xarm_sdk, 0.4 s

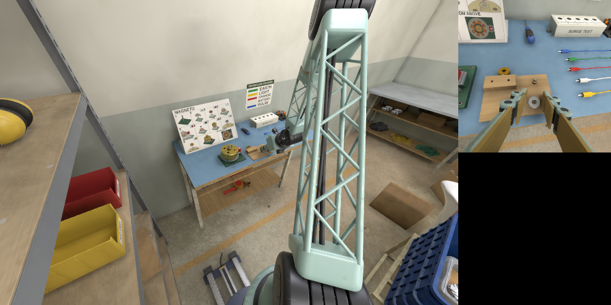R 706 -482 37, 63 -17 -76, -26 -97 0, 38. Base. Camera 54 168 745, 67 -37 -64, -49 -87 0
arm.set_servo_cartesian([706.3, -482.0, 37.0, 179.8, -40.7, -14.7])
arm.set_gripper_position(182)
base.move(0.0, 0.0, 0.0)

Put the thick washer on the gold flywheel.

arm.set_servo_cartesian([706.4, -482.3, 37.3, 179.8, -40.7, -14.7])
arm.set_gripper_position(0)
base.move(0.1, 0.0, 0.0)
